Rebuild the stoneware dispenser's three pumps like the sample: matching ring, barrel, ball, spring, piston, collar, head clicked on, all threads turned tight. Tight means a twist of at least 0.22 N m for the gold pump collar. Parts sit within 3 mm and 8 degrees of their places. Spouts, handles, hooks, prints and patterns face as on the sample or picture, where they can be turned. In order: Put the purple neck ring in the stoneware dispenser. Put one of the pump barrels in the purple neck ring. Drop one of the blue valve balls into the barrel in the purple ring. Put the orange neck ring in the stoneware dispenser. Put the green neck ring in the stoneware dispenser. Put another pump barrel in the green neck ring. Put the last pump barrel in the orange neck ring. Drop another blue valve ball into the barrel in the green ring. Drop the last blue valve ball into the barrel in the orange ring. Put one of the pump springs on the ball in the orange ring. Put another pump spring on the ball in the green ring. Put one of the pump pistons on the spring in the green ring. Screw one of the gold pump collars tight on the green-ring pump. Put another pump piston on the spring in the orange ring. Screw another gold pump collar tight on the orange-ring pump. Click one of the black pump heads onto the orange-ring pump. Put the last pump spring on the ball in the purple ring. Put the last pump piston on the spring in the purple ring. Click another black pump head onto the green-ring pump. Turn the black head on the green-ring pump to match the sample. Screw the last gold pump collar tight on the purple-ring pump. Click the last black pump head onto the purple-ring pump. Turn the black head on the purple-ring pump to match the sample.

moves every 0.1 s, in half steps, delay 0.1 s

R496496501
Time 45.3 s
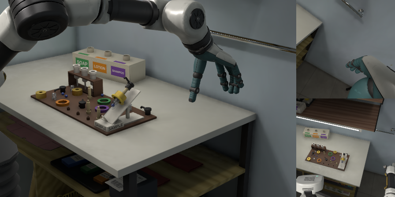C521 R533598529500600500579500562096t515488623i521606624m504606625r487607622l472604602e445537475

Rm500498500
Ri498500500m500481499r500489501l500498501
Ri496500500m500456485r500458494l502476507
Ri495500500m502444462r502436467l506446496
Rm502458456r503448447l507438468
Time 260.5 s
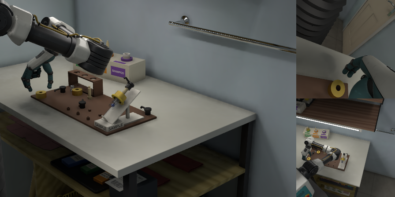C521 R393652693500600500407500464057t515511624i523583626m506583625r490540566l479539560e452606636

R500502497t500505500i500496500m500495500
R500508497
R500516497t500505500i500496500m500495500
R500522497t500504500i500495500m500495500
R502520499t500504500i500495500m500495500
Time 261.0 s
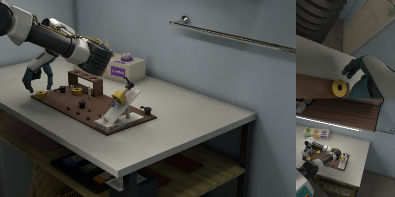C521 R393653693500600499407500464049t515515625i523580626m506579625r490540566l479539560e451607635

R499514498t500504500i500494500m500495500
R499506498t500504500i500494500m500495500
R499500498t500504500i500494500m500495500
Rt500504500i500494500m500495500
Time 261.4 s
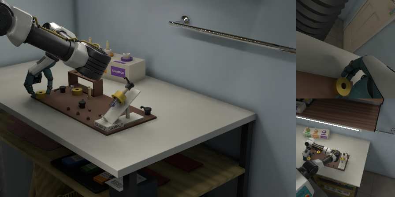C521 R393657693500600499407500464037t515520625i523573626m506572625r490540566l479539560e450610634

Rt499500500i500498500m500495500
Rt500504499i500497499m500499499
R497496500t501510498i500496499m500498499r500500498l500500498
R497486500t501514497i500495498m500497498r500500497
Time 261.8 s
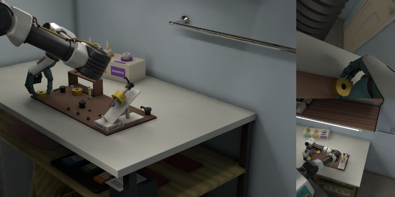C521 R393657693500600499407500464034t515519625i523569626m506569626r490540566l479539560e450610634

R500470500i499494499l501500497
R507448510500506500500i499493499m500495499r500500497
R518434524500514500500r500500497l501501497
R533438545500526500500i499492498
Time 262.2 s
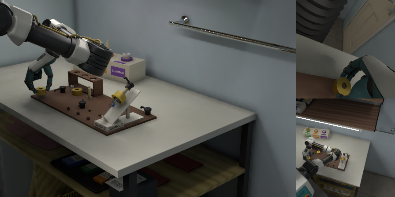C521 R393654693500600499407500464032t515522624i524570626m507570625r490540563l479539557e452605636

R545452561500536500500r500500497l500500498
R549464566501540502500t502512498l500500498
R548468564501542502500r500501497l500500498
R544472560500540500500
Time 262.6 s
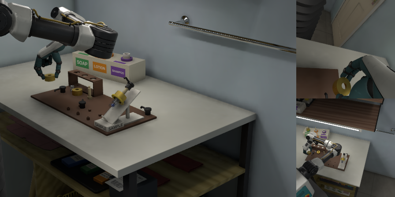C521 R402643704500600499401500486032t515522624i524569626m507569625r490540560l479540554e457592638

R542474556502540499500l500501498
R540474555502540499500r499501498
R541474552502542499500
R538476551500542500500
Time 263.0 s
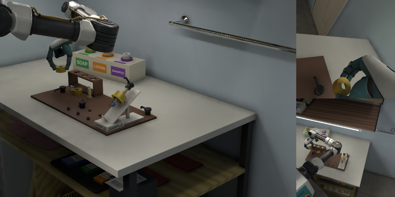C521 R410638715500600500401500510032t515522624i524569626m507569625r490541558l479540552e458588640

R537476550500540500500r500502499l500501499
R537476550500540500500
R537476550502540499500
R537476550502540499500
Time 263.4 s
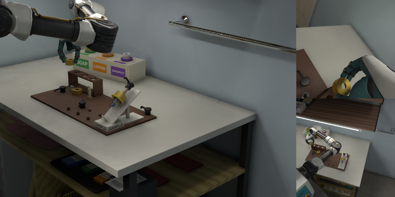C521 R419634726499600499409499540032t515522624i524569626m507569625r490543556l478542551e456589641

R537476550502540499500
R537476550500542500500
R536476548499542498500
R536474548500540497500
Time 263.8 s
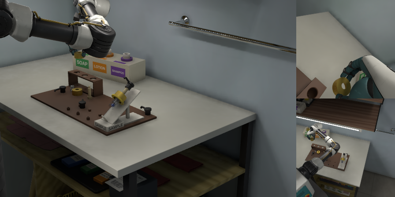C521 R426629737499600500423500564032t515522624i524569626m507569625r490543556l478542550e453594645

R538474551502540499500
R541474552502540499500
R542474553502540499500
R543472555500540497500
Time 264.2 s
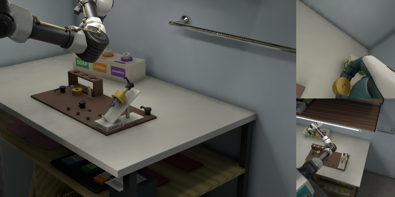C521 R433626746499600500441500581032t515522624i524569626m507569625r490543556l478542550e446600652

R544470560502542499500
R548468564502542499500
R550468565502538499500
R548470562500532497500
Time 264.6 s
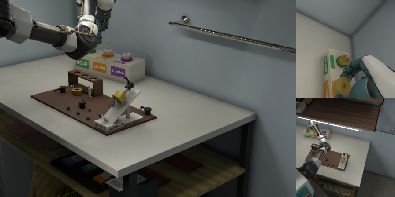C521 R444620760499600500470500595032t515522624i524569626m507569625r490543556l478542550e434600665

R538478551500524497500
R523494531500514497500
R510508510
R504510499
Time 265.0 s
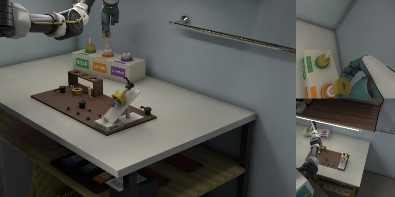C521 R451617770499600500487500599032t515522624i524569626m507569625r490543556l478542550e422587678

hold
hold
hold
R496496495
Rt502512498m499495498
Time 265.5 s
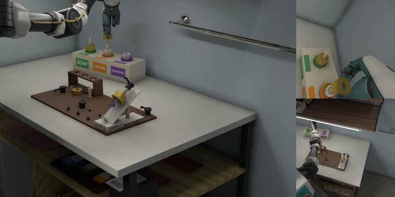C521 R452619771500600500487500599032t515522624i524569626m507569625r490543556l478542550e422587678

R497496492
R496494491
hold
hold
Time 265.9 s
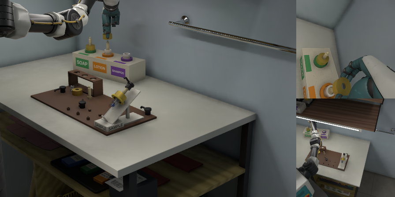C521 R452618771500600500487500599032t516521624i524569626m506568625r490543556l478542550e422588677

hold
R498504497
R498512497
R498524497497500500500
R498530497
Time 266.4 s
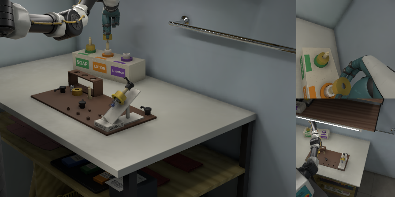C521 R452619771500600500487500599032t516521624i524569626m506568625r490543556l478542550e422589677

R496526498
R496518495
R498508494
hold
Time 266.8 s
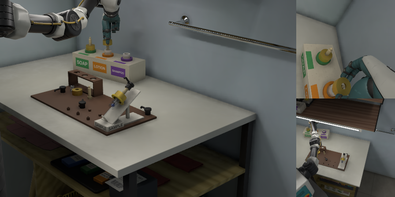C521 R452626771500600499487501599032t516521624i524569626m506568625r490543556l478542550e421589678

hold
Rt500513498m501496499
hold
R496496495
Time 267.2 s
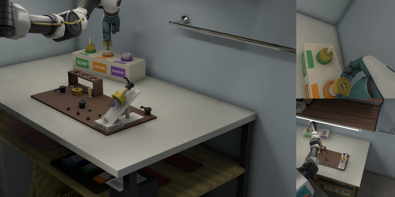C521 R452626771500600499487501599032t516521624i524569626m506568625r490543556l478542550e421590677

R498500494
R498506494
R498508494
R496508495
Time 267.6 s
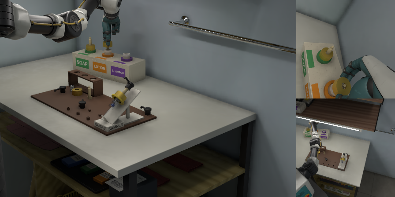C521 R452627771500600499487501599032t515521625i524569626m507569625r490543556l478542550e421590677

R496508495
R496510495
R498508494
R498508494
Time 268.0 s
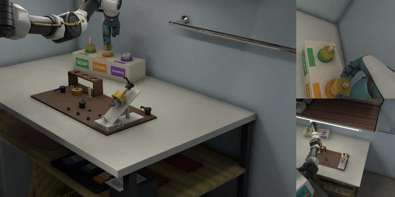C521 R452630771500600499487501599032t515521625i524569626m507569625r490543556l478542550e421591677

R498508494
R498508494
R496506495
R496506495
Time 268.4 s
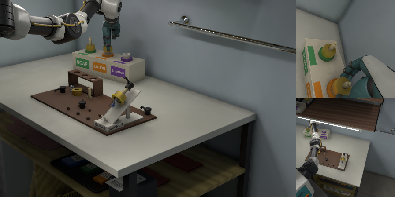C521 R452633771500600499487501599032t515521625i524569626m507569625r490543556l478542550e421592677

R496504495
Rt502512497
hold
hold
hold
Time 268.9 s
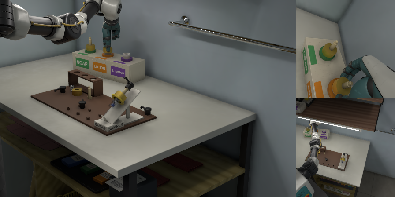C521 R452634771500600499487501599032t515521624i524569625m507569625r490543556l478542550e421592677

R498498494500526500500
R498498494500554500500
R497498492500578500500
R498498494500588500500
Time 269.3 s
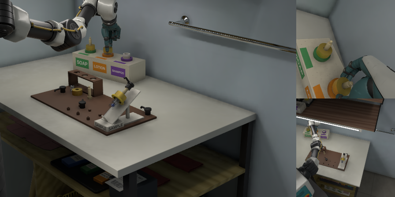C521 R452634771500600499510501600032t515521624i524569625m507569625r490543556l478542550e421597675

R498498494499594498500
R498498494499594498500
R496498495499586498500
R498496494499572498500t503512498m499494498
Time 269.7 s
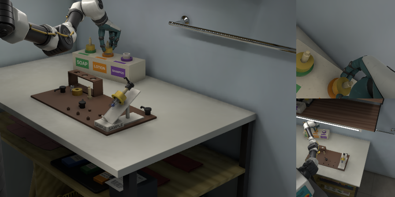C521 R452634771499600500566501575032t515522624i524569625m507569625r490543556l478542550e413602676

R496496495499546498500
hold
hold
hold
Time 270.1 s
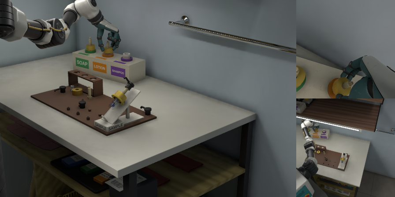C521 R452634771500600499583501555032t515522624i524569625m506569625r490543556l478542550e406597681

R495494494502488499500t501506499i499496499m500497499
R495494494502478499500t499500500i500499500m500499500
R495494494502470499500t500497500i500502500m500502500
R495494496501472502500t499495500i500503500m500504500
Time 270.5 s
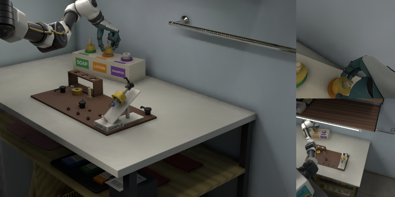C521 R452634771500600500578500563034t516521624i524571626m506570625r490543556l478542550e408600679

R482494499501480502500t500495500i500504500m500504500
R471494501t500498500
R482496493
R504496482500498500500m500497499
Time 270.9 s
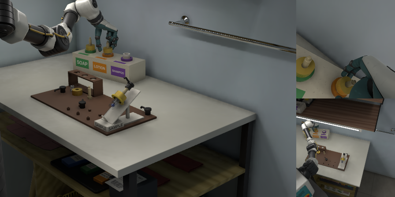C521 R449633771500600500570500571044t516517624i524575626m506578626r490543556l478542550e410603677

R520498470
R525498464m500493498
R521496462i499497499m500493498
R511496462i499493499
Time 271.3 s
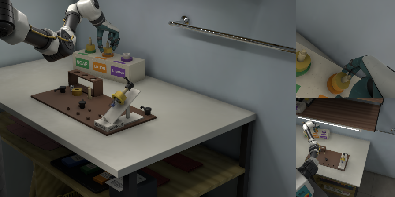C521 R452634768500600501569499572046t516517624i525580626m506576625r490543556l478542550e414606673

R499496461i498491499m500500501
R492496466i499490499m500502501
R506496488500498500500i499489499
R525496514i500490499
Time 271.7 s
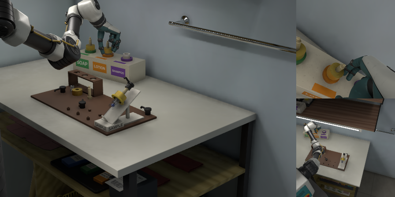C521 R453634760500600500570500572043t516517624i523577625m506574625r490543556l478542550e420611667

R538494534
R538496544i500502500m500501500r500499502l500499501
R529496543i501506501r500498504l500499503
R513496530m500502500r500497505l501498506
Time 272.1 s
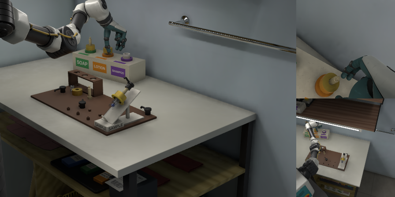C521 R460634768499600500569500572040t516517624i523571625m506575625r490543557l478541551e417603674

R496494518i500504500r500499506l500500504
R480494500502498499500l500500502
R470494493i500501500r500500504l500500502
R462496493r500500502
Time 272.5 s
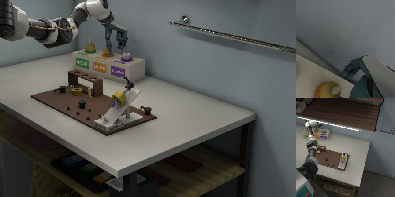C521 R459634771500600500568500573044t512517624i523576625m506576625r490541563l478540556e413596679

R462496503500500500500
R465496513t506501501l500500501
R473496517
R481496519t507504500
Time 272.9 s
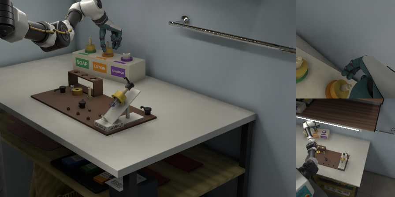C521 R453634772500600500568500573048t513514625i524577625m506577625r490541565l478540558e411599678

R486496508500500500500t505506500
R479494488
R478496467t500503500l501499501
R493496460500498500500t497499500r500500501
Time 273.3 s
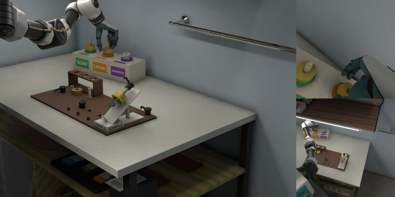C521 R449634773500600500568500573042t518519625i524577626m506577625r490541565l478540558e408598680

R514494465
R523496468m499496500l500500501
R523496468500500500500m499494500
R517496465i499496500
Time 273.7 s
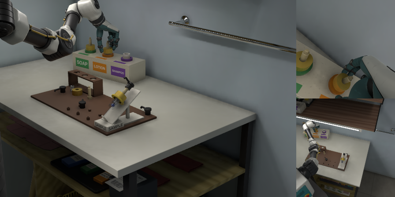C521 R451634768500600500567500574046t516518625i525580626m506578626r490541566l479539559e414606674

R510498463m500499500
R497498462i498492499
R496498471i499491499
R511496494500498500500i499490499m500501500
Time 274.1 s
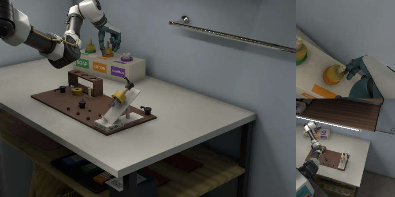C521 R454634762500600500567500574046t516518625i524581626m506575626r490541566l478539559e420610668

R529494519i500492499
R536496538i500497500
R533498545i501503501
R525496544i501504501
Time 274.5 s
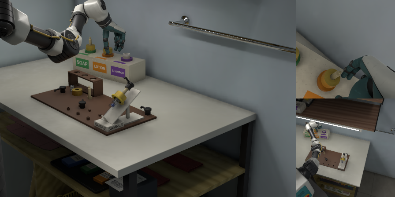C521 R459634766500600500567500575041t516518625i523572625m506576626r490541566l478539559e419606671

R508494531500498500500i501504500
R492494516
R479494498i500501500
R469496488
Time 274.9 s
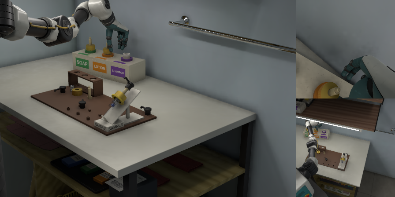C521 R461634772499600499566501575044t513516625i524576625m506576626r490541566l478539559e413594679

R461496491
R462496499t505499500
R474496502
Rt506501500
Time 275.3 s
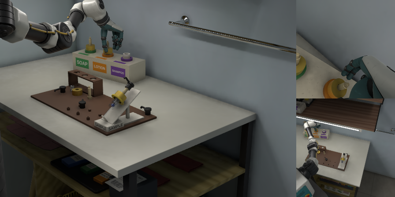C521 R454634771500600500566500575046t512515624i524576626m506576626r490541566l478539559e412600677

Rt505502500
Rt505503500
hold
R496494498t504504500
